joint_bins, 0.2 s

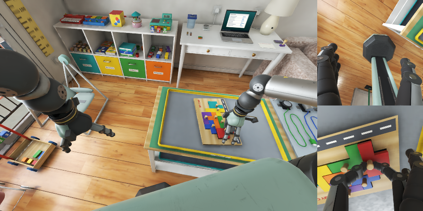R joints 91 84 -115 111 -69 -6 -39, 358 -466 54, -5 3 -100, -91 42 6, 6, tips 0 -13 144, 23 78 145, 0 11 145, -23 78 145. L joints 124 42 -112 138 -73 17 -86, 373 173 256, 0 0 -100, 0 -100 0, 126, tips 0 76 145, 23 -74 147, 0 -74 147, -23 -74 147. Torso joints 737. Base. Camera 127 -20 695, 60 -15 -79, -25 -97 0

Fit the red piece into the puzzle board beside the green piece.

126 127 127 127 131 127 127 0 128 128 128 128 128 128 128 128 128 128 128 128 128 128 128 128 128 128 128 255 128 128 128 128 128 128 128 128 128 128 128 128 128 128 128 128
